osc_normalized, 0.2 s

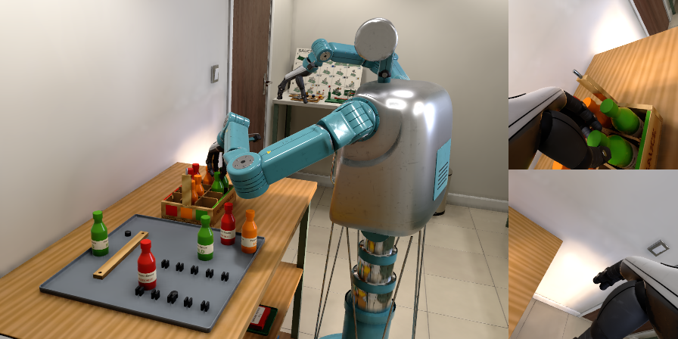R 493 -244 323, 0 0 -100, 100 0 0, 96, tips 15 -12 123, 21 106 124, 4 106 125. L 506 214 128, 2 1 -100, -94 33 -2, 23, tips 15 -29 124, 21 -67 125, 3 -67 125. Base. Camera -379 1369 664, 51 -79 -33, -83 -55 4

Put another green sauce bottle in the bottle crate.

[0.000, 0.000, 0.000, 0.000, 0.000, 0.000, -1.00, 0.000, 0.000, 0.000, 0.000, 0.000, 0.000, 0.000, 0.000, 0.000, 0.000, 0.000, 0.000, 0.000, 0.000, 0.000, 0.29, 0.000, 0.018, 0.000, 0.000, -0.013, 0.000, 0.000, -0.010, 0.000, 0.000, 0.000, 0.000]
